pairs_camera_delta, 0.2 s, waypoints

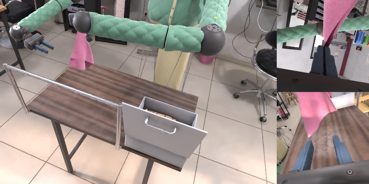R -532 -253 1190, 87 49 -1, -35 62 -70, 40. L -283 -372 988, -30 -43 85, -95 13 -27, 2. Camera 1653, 10 -72 -69

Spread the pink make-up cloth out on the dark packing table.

R: position x=+1 y=+1 z=+7 rotation rx=-0.2 ry=+0.7 rz=-0.7 | L: position x=+1 y=-6 z=+5 rotation rx=-0.7 ry=+5.4 rz=+5.1 grip=+2
